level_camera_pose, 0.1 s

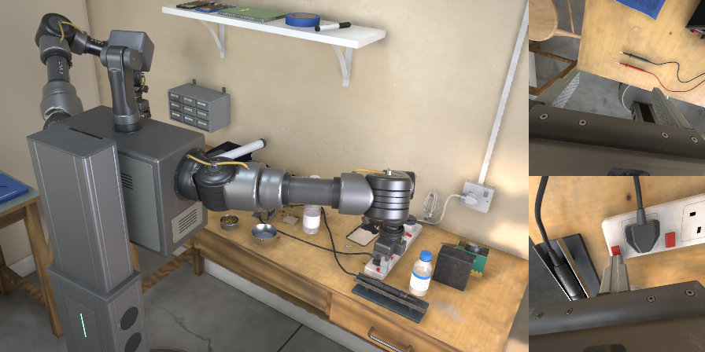R 375 911 1109, 1 100 0, 59 0 81, 0. L -461 731 1675, 0 100 0, 86 0 -51, 110. Base. Camera 950, 1 48 88, 100 -3 0
R594728527501600500559500581000 L385683669500600500586500449110 B500500500

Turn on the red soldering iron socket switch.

R593723527500600500559500581000
